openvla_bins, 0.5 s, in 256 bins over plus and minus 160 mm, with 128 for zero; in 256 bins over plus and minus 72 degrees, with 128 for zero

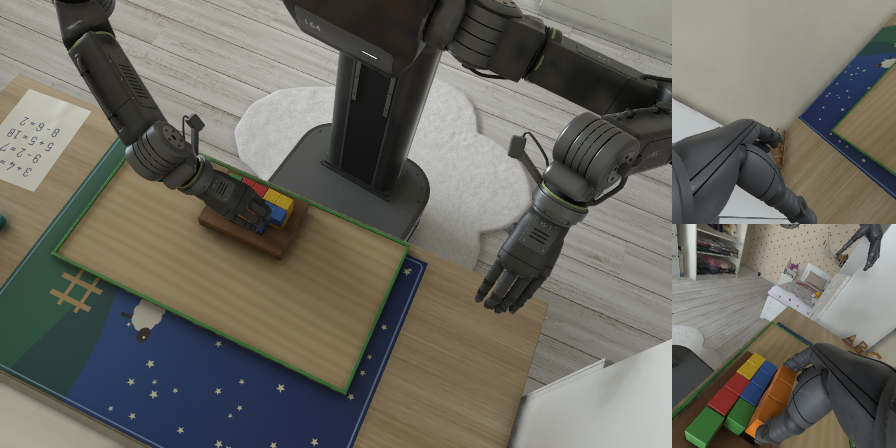R -162 -36 1001, 5 25 97, 91 39 -15, 74, tips 12 -3 104, 17 85 106, 3 83 105, -11 79 102, -23 80 90. L 219 61 766, -7 44 90, 52 -75 41, 81, tips 13 10 103, 18 -89 104, 3 -90 105, -11 -90 102, -24 -88 86. Base. Camera 1006, 7 -44 -90

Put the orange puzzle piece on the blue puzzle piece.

127 132 136 128 128 128 186 129 128 128 128 127 128 128 128 128 128 128 128 128 128 128 128 128 128 128 128 128 255 128 128 128 128 128 128 128 128 128 128 128 128 128 128 128 128 128 128
